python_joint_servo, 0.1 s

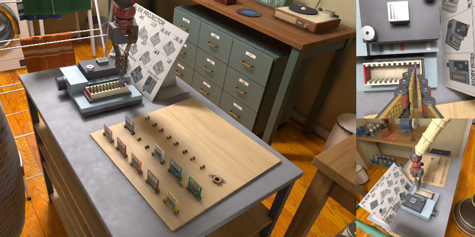R joints -33 44 26 74 10 33 -68, 588 393 137, 0 11 -99, 100 5 0, 2. Torso joints 396. Base. Camera 226 -590 671, 44 68 -58, 87 -48 10
arm.servo_j([-0.577, 0.770, 0.451, 1.283, 0.167, 0.584, -1.186])
arm.gripper.move(0.002)
torso.move(0.396)
base.move(0.000, 0.000, 0.000)

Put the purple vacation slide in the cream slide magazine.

arm.servo_j([-0.574, 0.772, 0.454, 1.283, 0.168, 0.578, -1.191])
arm.gripper.move(0.000)
